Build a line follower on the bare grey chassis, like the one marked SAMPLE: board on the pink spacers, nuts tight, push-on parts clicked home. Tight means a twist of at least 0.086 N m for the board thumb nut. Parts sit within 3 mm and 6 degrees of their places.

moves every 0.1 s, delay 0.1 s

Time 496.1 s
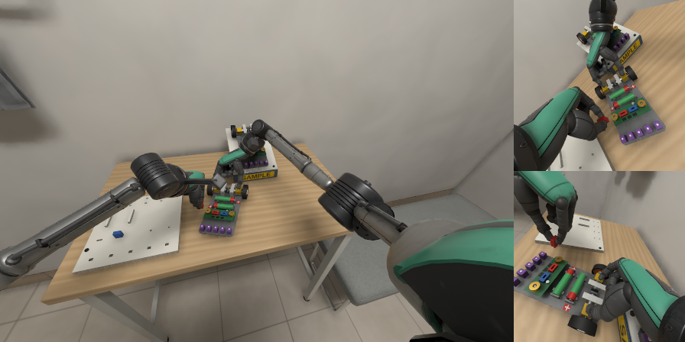C539 R479607373496594467401500512037t516511624i515582625m506543575r490540566l479539559e550568319 L465596342500600503497503400000t515463624i516444625m506454562r490458556l478458551e403565258 E476534

Rt495500500 L511513504
L503506502
hold
hold
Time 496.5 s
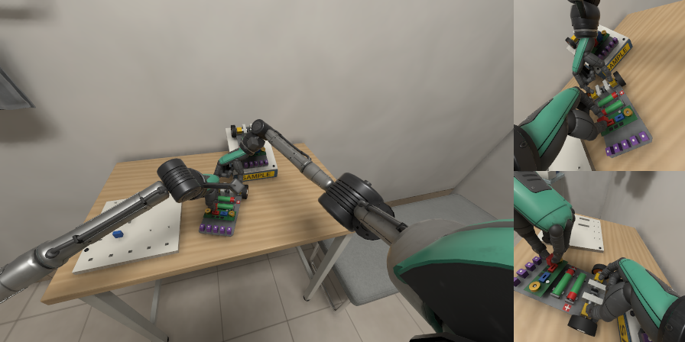C539 R479607373496594467401500512037t516511624i515582625m506543575r490540566l479539559e550568319 L472601344500600503494503400000t515463624i516444625m506454562r490458556l478458551e408566261 E476534

L501503501
L502506502501499501500
L501507502
L500507501
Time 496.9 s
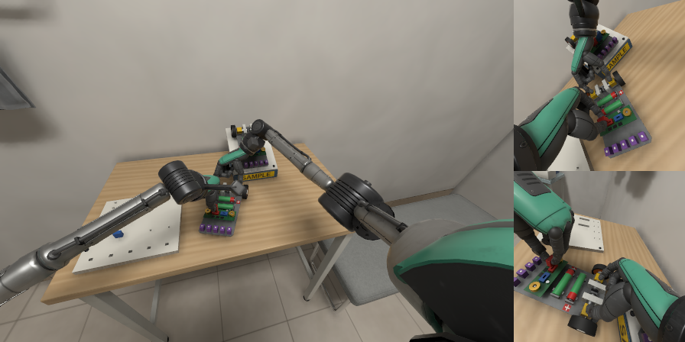C539 R479607373496594467401500512037t516511624i515582625m506543575r490540566l479539559e550568319 L472602344500600504495504400000t515463624i516444625m506454562r490458556l478458551e408567260 E476534

L499507501
L499507501
hold
L499505501499500500500
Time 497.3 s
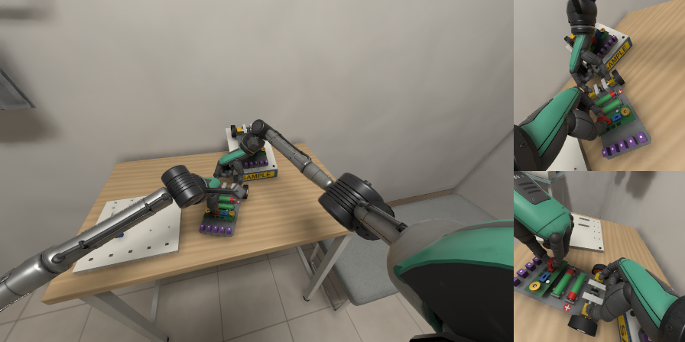C539 R479607373496594467401500512037t516511624i515582625m506543575r490540566l479539559e550568320 L473604344500600505495505400000t515463624i516444625m506454562r490458556l478458551e408568260 E476534

hold
hold
L499508501t505476490r500499500
L499512501500501500500
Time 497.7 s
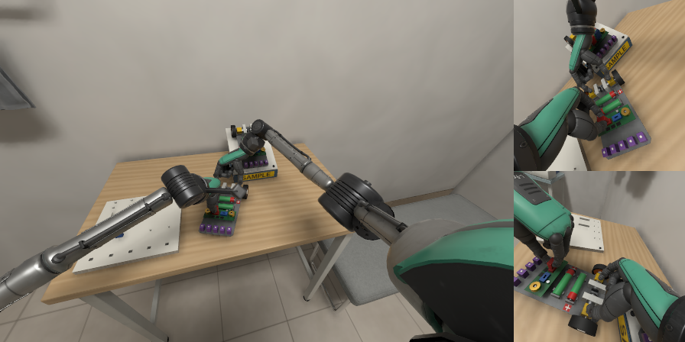C539 R479607373496594467401500512036t516511624i515582625m506543575r490540566l479539559e550568320 L472604344500600505495505400000t515462624i516444625m506454562r490458556l478458551e408568260 E476534

L499514500
L498515500499501500500
hold
Lt503476490
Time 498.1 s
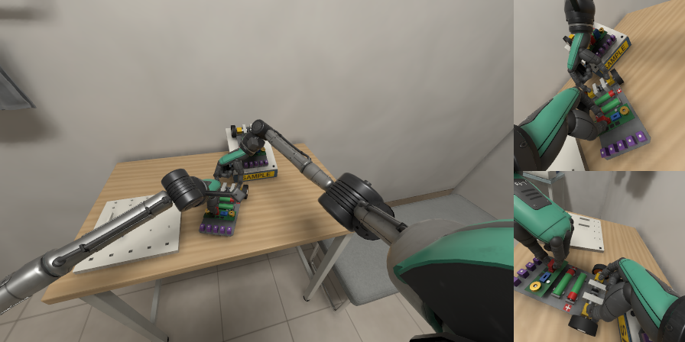C539 R479607373496594467401500512036t515512624i515582625m506543575r490540566l479539559e550568320 L472605344500600506494506400000t516463624i516444625m506454562r490457556l478458551e408569260 E476534

Rt497500500 L499508501499500500500
L499504501
L500501501
L500498501
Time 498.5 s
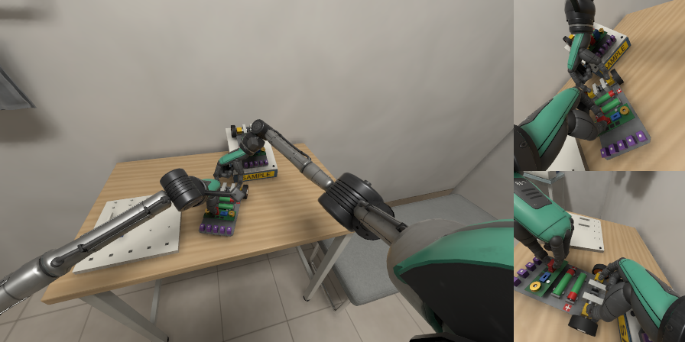C539 R479607373496594467401500512036t516511624i515582625m506543575r490540566l479539559e550568320 L472605344500600506493506400000t515463624i516444625m506454562r490457556l478458551e408569259 E476534

Ri500501500 L500498501
hold
hold
Ri499501500 L500500501
L500501501t502481493i504519492
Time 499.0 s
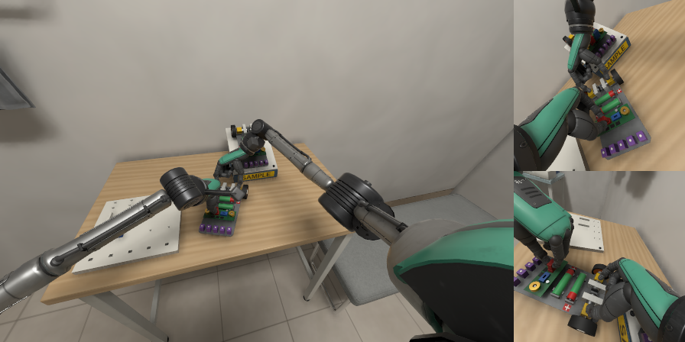C539 R479607373496594467401500512037t516511624i515582625m506543575r490540566l479539559e550568319 L472605344500600505493505400000t515463624i516444625m506454562r490457556l478458551e408569259 E476534

Lt500494498i501506498
Lt500501500i499499500
hold
Ri500501500 Lt500502500i499498500
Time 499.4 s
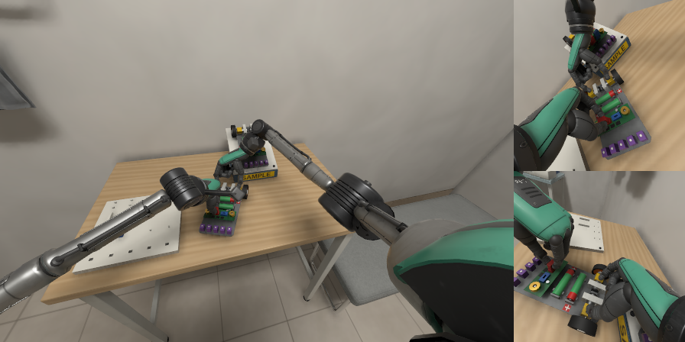C539 R479607373496594467401500512037t516511624i515582625m506543575r490540566l479539559e550568319 L472605344500600505493505400001t515464624i517442626m506455562r490457556l478458551e408569259 E476534

Lt500502500i499498500
Lt500506500i498495500m500500502r500501501l500501501
Li498495499m500503504r500501502
Lm500501505r500502506l501502505
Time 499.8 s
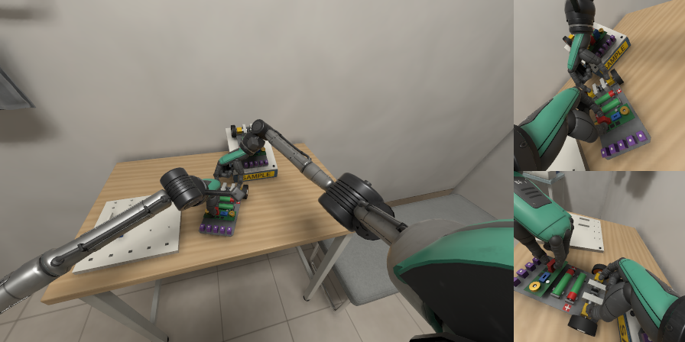C539 R479607373496594467401500512037t516511624i515582625m506543575r490540566l479539559e550568319 L472605344500600505493505400007t515468624i516439626m506455563r490458556l478459551e408569259 E476534

Lm500501507r500501504l501501503
L499499501i500499500m500500506r500503504l501501506
L494489500m500499504r500502503
L486478498499498500500m500501503r500500505l500501504
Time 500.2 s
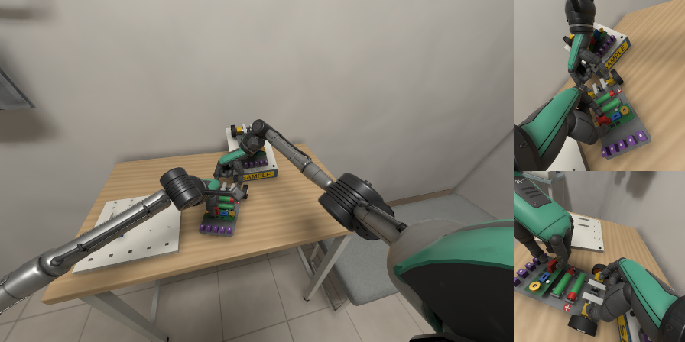C539 R479607373496594467401500512037t516511624i515582625m506543575r490540566l479539559e550568319 L472604344500600505493505400010t515471624i515436625m507457571r490460562l479460557e408569259 E476534

L470480493499496500500m500500502l500500502
L455488488499494500500m500500502r500499501e472491478
L446496486499493500500r500500501e469492471
L445498486499492500500e472493469
